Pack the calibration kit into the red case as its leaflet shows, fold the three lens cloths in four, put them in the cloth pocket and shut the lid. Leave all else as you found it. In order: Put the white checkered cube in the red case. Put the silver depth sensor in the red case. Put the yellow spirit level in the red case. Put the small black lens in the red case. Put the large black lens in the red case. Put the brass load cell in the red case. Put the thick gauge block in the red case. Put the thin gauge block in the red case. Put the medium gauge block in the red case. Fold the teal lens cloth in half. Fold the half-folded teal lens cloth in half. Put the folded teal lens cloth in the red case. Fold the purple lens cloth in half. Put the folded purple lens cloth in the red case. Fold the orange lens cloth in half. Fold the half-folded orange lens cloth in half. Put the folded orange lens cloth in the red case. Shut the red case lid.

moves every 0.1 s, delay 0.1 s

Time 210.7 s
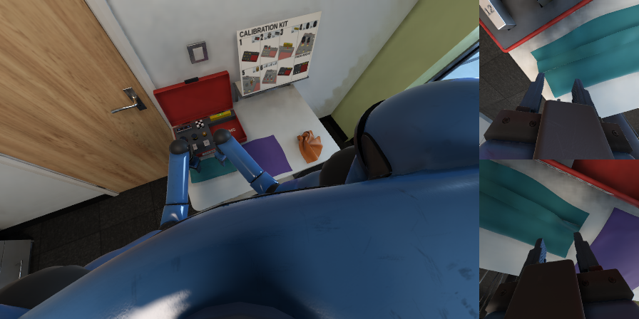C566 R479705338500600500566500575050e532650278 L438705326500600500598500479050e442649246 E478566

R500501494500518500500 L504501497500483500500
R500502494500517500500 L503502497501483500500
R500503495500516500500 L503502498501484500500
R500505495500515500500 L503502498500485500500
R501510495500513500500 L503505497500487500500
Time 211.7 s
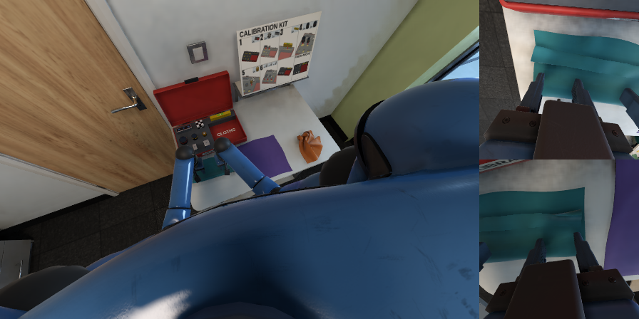C566 R480714334501600500594499533050e534650276 L441713324500600500596500528050e442649244 E478566

R500504500
hold
L500500499
hold
R500500500 L500500500
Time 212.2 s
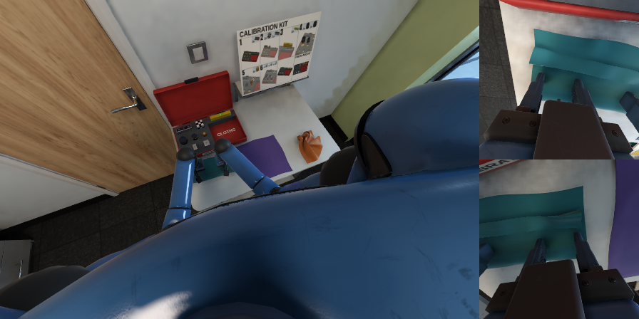C566 R480715334501600500595499531050e534650276 L442715324500600500595500530050e442649244 E478566

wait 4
L501499500
hold
hold
hold
R499501501 L499500502
R499501502 L499500503
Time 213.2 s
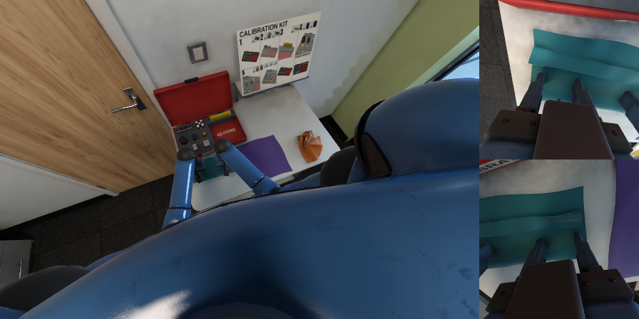C566 R480715334501600500595499531050e534650276 L442715324500600500595500530050e442649244 E478566

R498500505 L498500505
R498500508 L497500507
R497500510 L497499510
R496500511 L496499511
R496500511 L496500511
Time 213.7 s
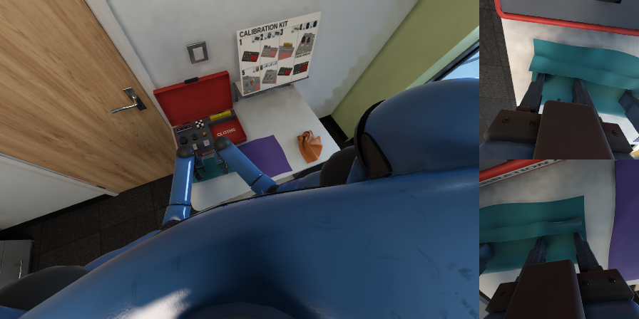C566 R478715338501600500595499531050e531650280 L440715328500600500595500530050e442648249 E478566

R497500511 L496500511
R497500511 L496499511
R496499511 L496499511
R496500511 L496500511
R496499511 L496500511
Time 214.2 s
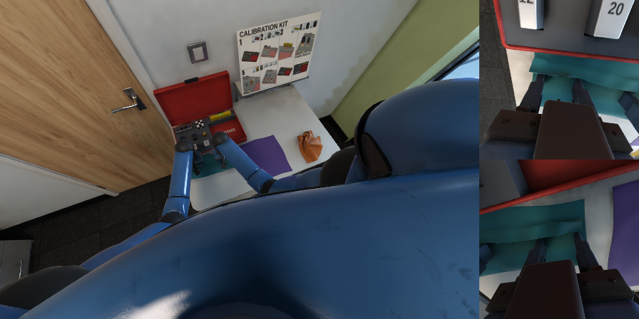C566 R476715344501600500595499531050e527648285 L438715334500600500595500530050e441646255 E478566

R497499510 L496499511
R497500510 L497499510
R497500509 L497500509
R497500508 L497500508
R498499505 L498499505
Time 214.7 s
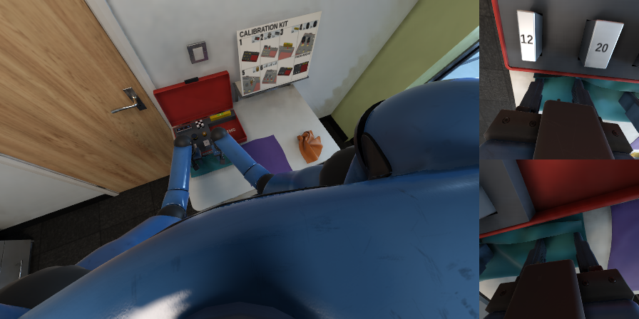C566 R474715349501600500595499531050e524646289 L436715340500600500595500530050e441644261 E478566

hold
hold
hold
R500500500
hold
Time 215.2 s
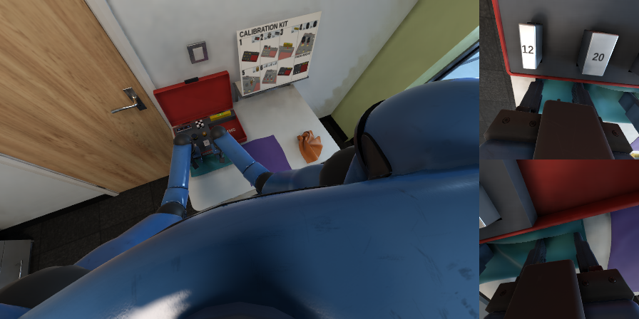C566 R474715350501600500595499531050e524646289 L436715341500600500595500530050e441644262 E478566

R500497500500500500493 L500497500500500500493
R500491499 L500491500
R501485498 L501486499
R501480498500500500504 L501482498
R502480497500499500504 L501481496500501500497
R504484495500496500500 L501482493500502500500
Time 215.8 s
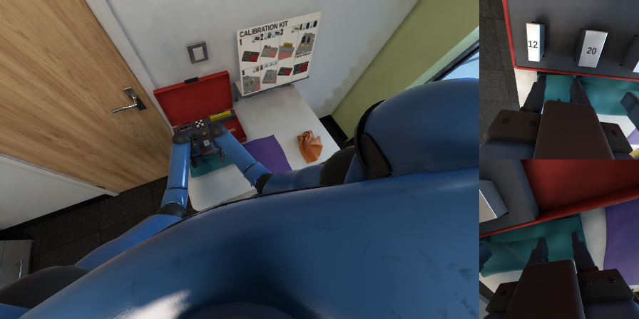C566 R474708350500600500595500531043e525647288 L436708340500600501595500530040e441645260 E478566

R504489494499492500500 L501487492500506500500
R503494496499489500500 L501494494499511500500
R502498498500486500500 L501498496499514500500
R502499497500483500500 L501499497500516500500
R502499497500482500500 L501499496500517500500
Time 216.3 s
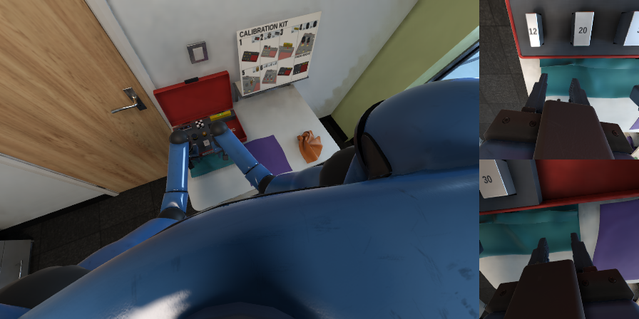C566 R476704347500600500587500550040e527648286 L437703337500600500599500512040e441646257 E478566

R502499497500482500500 L501499495500517500500
R503499496500482500500 L500500494500518500500
R503500496500481500500 L500500493500518500500
R503500496500481500500 L501500493500518500500
R503500496500482500500 L501501493500518500500
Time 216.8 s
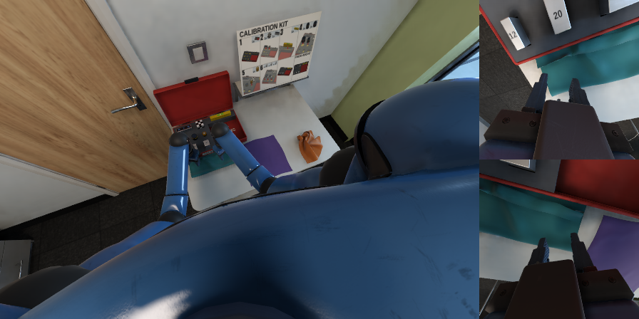C566 R478704346500600500564500577040e528648284 L437703334500600500598500478040e441647253 E478566

R503500496500482500500 L501501493500518500500
R503501496500481500500 L501501493499517500500
R504501495500481500500 L501501493499517500500
R504501495500482500500 L500501493500518500500
R504500495500482500500 L500501493500518500500
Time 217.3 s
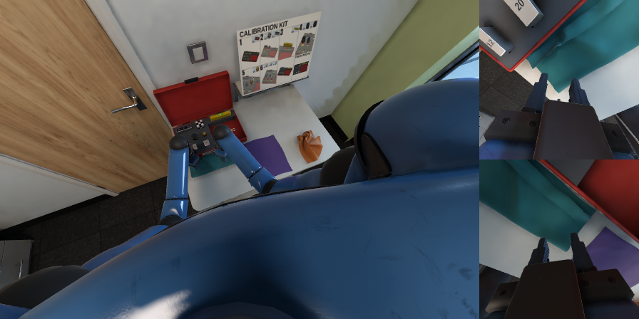C566 R479704343500600500533500595040e530649281 L437704330500600500584500446040e441648250 E478566

R503500496500481500500 L501501493500517500500
R503501496500482500500 L501501493500517500500
R504501496500482500500 L501501494500517500500
R504501496500483500500 L500501494500517500500
R503501496500485500500 L500501494500515500500
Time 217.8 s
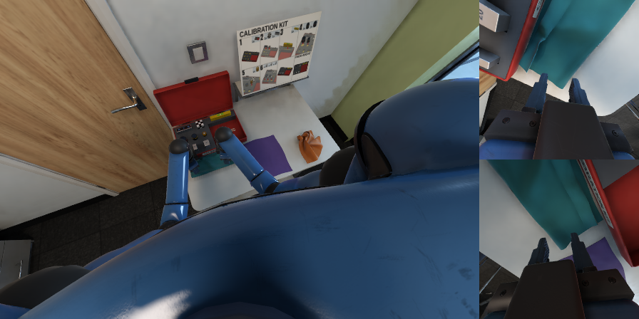C566 R481705341500600500498500600040e532650279 L438705326500600500562500422040e442649246 E478566

R502500496500486500500 L501500494500513500500
R502500497500487500500 L501500495500512500500
R502500497500489500500 L500500496500511500500
R502500498500491500500 L500501497500509500500
R502500498500492500500 L500501497500507500500
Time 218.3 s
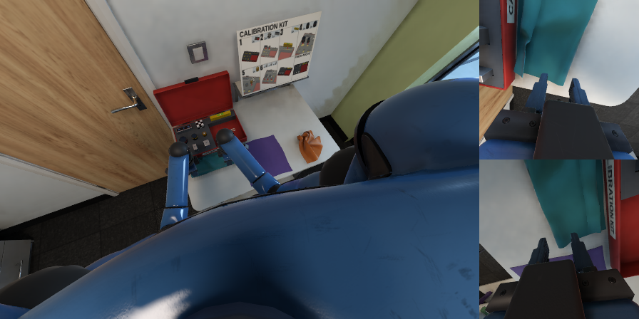C566 R483705339500600500475500597040e533650278 L438705324500600500543500410040e442649244 E478566

R502501498500494500500 L501500497500506500500
R501500499500496500500 L501500498500504500500
hold
hold
hold
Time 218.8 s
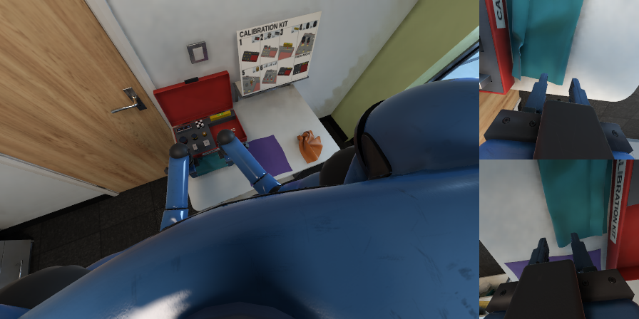C566 R483705339500600500466500594040e534650277 L438705323500600500534500406040e442650243 E478566

R501505501500500500493 L499505501500500500492
R502511502 L498510501
R503516503500499500500 L498515500
R503517503 L498517500
R503515503 L498516500
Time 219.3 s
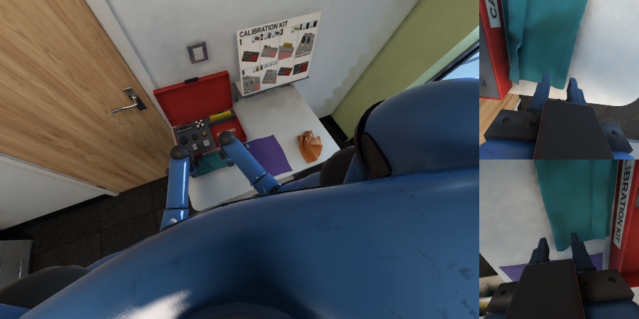C566 R484711340500600500465500594033e534650277 L437711323500600500534500406032e442650243 E478566

R503512503500499500500 L498512500
R502507501 L499506500
hold
L500500500
hold
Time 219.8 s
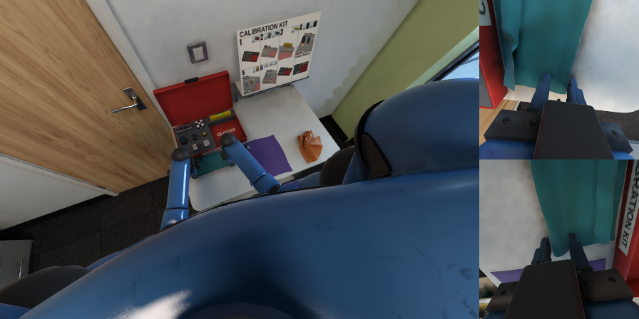C566 R485715340500600500464500593033e534650278 L437715323500600500534500406032e442649244 E478566

R500500500
L500500500
R500501500 L500501500
hold
R500501500 L500501500
L500501500
R500500500500500500497 L500502500
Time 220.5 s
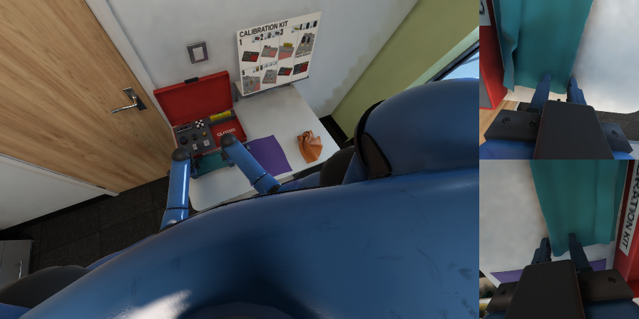C566 R485716340500600500464501593033e534650278 L437716323500600500534500406032e442649244 E478566

R500501500 L500502500
L500502499
R500500500500500500508 L500503499
hold
hold
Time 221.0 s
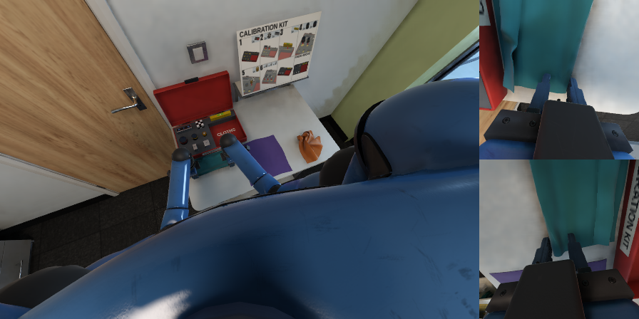C566 R485716341500600500464500593030e534650278 L437716324500600500534500406032e441649244 E478566

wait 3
R499501500500500500497 L500502499499500500497
hold
R500501501 L500503500
R500502500500500500497
L500503499500500500497
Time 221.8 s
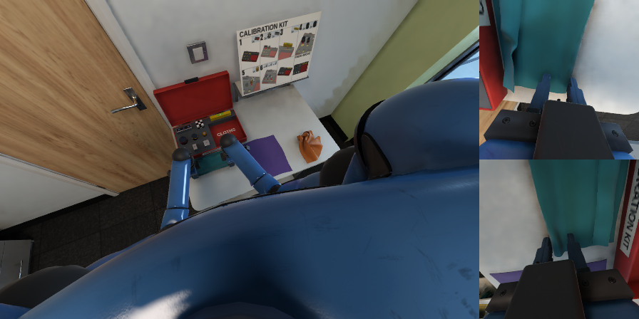C566 R485716341500600500464500593026e534650278 L436716324499600500534500406029e441649245 E478566

R500502500499500500497
L500502498499500499497
R501502499500500500497
L500503499499500500497
R501502499499500500497
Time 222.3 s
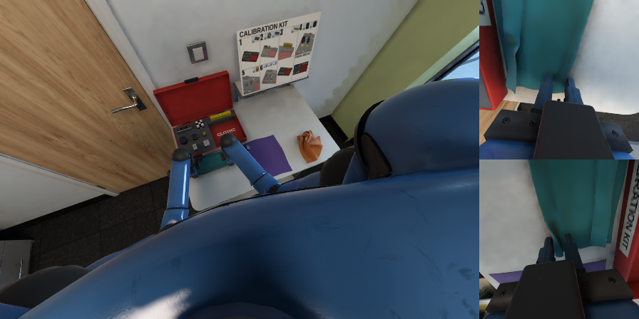C566 R485716341500600500464500593021e534650278 L437716324500600500534500406022e442649244 E478566

L500502499500500500497
R500503500499500500497 L500502499
L500502499499500499497
R501502499500500500497
L500503499500500500497
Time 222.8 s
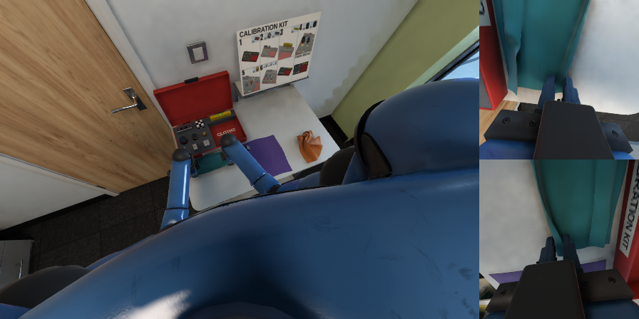C566 R485716341500600500464500593014e534650278 L436716324500600500534500406017e441649245 E478566

R500502500499500500497 L500502499
R500503500 L500502499499500500497
R500503500500500500497
R500502500 L500502500500500500497
hold
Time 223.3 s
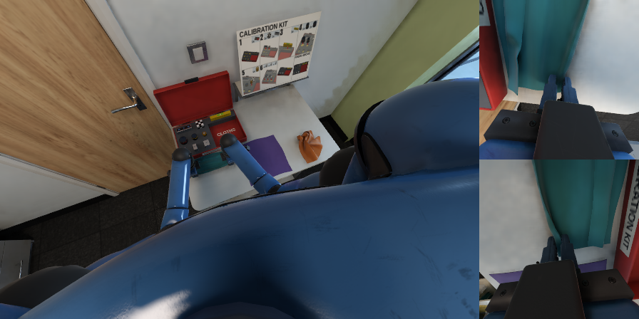C566 R485716341500600500464499593011e534650278 L437716324500600500534500406011e441649244 E478566

L500502499499500500497
hold
L499501500500500500497
hold
hold
